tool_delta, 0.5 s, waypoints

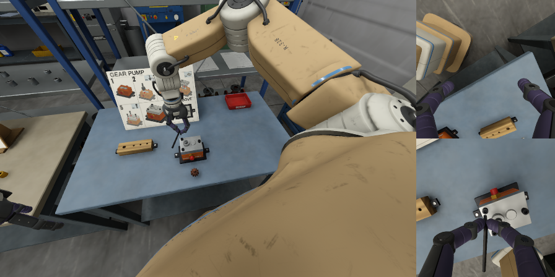R -119 450 390, 0 100 1, 98 0 -22, 0, tips 0 -8 145, 0 8 146. L -430 408 58, 1 100 2, -95 0 32, 97, tips 0 57 146, 0 -56 146. Base. Head -41 52. Camera 599, 0 79 61, 100 0 0

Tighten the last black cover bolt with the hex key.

R501531500498499475500t500526485i500464475 L500500500500500500499t500500500i500500500 B500500501 E500500
